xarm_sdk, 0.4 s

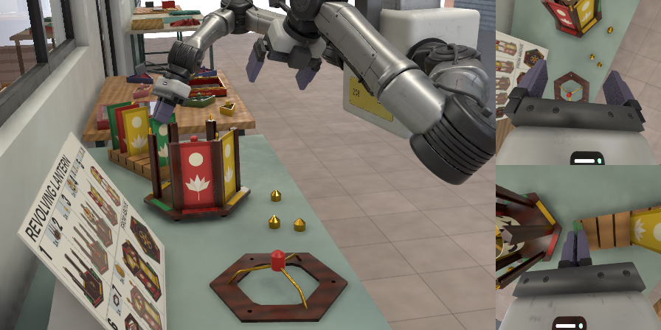R 560 -267 172, 49 21 -85, 39 -92 0, 3. L 402 194 350, 23 -54 -81, -97 -4 -24, 94. Base. Camera 768 1149 548, -28 -90 -35, -95 31 -3
right.set_servo_cartesian([559.9, -266.8, 172.4, -179.8, -32.2, 22.7])
right.set_gripper_position(27)
left.set_servo_cartesian([401.9, 193.9, 350.3, -163.2, -32.0, -96.8])
left.set_gripper_position(850)
base.move(0.0, 0.0, 0.0)

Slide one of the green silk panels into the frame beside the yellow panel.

right.set_servo_cartesian([557.8, -262.0, 248.8, -179.8, -32.2, 30.4])
right.set_gripper_position(0)
left.set_servo_cartesian([402.0, 193.7, 350.4, -163.2, -32.0, -96.8])
